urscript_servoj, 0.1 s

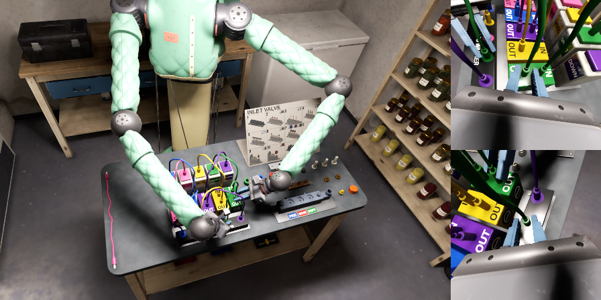R joints 67 -4 -89 42 -62 80 -103, 805 267 59, -55 45 -70, 64 77 -1, 23. L joints 56 65 -85 98 -48 43 -86, 700 310 88, 7 -81 -59, -100 -9 0, 23. Torso joints 863. Base. Camera 1397 199 1210, -65 3 -76, -4 100 8
servoj([1.1650, -0.0759, -1.5600, 0.7248, -1.0787, 1.4003, -1.7915]) # right
rq_move(201) # right
servoj([0.9734, 1.1324, -1.4788, 1.7180, -0.8392, 0.7550, -1.5079]) # left
rq_move(202) # left
set_torso([0.863])
set_base([0.000, 0.000, 0.0000])

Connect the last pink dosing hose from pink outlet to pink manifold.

servoj([1.1631, -0.0858, -1.5596, 0.7017, -1.0763, 1.4114, -1.8016]) # right
servoj([0.9716, 1.1290, -1.4785, 1.7120, -0.8372, 0.7571, -1.5107]) # left
set_base([0.000, 0.000, -0.0004])
